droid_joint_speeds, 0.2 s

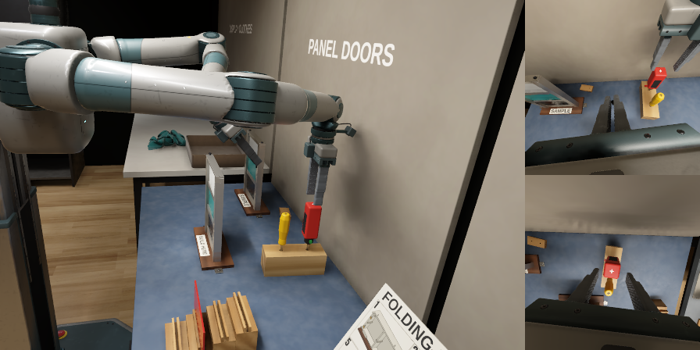R joints 90 22 -99 66 -86 81 -131, 748 -165 255, 0 0 -100, -10 -99 0, 64. L joints 99 12 -111 120 -129 88 -59, 611 6 310, 65 7 -75, 12 -99 1, 8. Torso joints 795. Base. Camera 318 -1051 676, 27 90 -35, 96 -26 8

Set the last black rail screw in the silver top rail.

[0.00, 0.00, 0.00, 0.00, 0.00, 0.00, 0.00, 0.50, 0.09, -0.30, 0.12, 0.40, 0.00, 0.21, 0.13, 1.00, 0.000, 0.000, 0.000, 0.00]
